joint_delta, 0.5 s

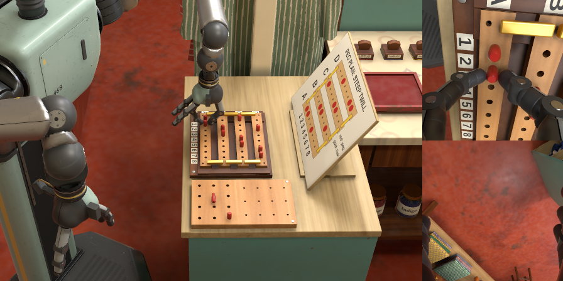R joints 158 59 -144 119 -85 30 45, 421 -382 282, 0 0 -100, 0 100 0, 126, tips 0 -75 145, 23 74 147, 0 74 147, -23 74 147. L joints 106 69 -125 130 -72 -6 -5, 350 332 34, -5 0 -100, 89 46 -5, 11, tips 0 15 146, 23 -97 134, 0 -14 147, -23 -94 136. Torso joints 774. Base. Camera 1007 -999 1300, -32 67 -67, 90 44 1

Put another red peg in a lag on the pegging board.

Rt500500500i500500500m500500500r500500500 L511495510507488514513511t500506499i500496496m500495499r500494495
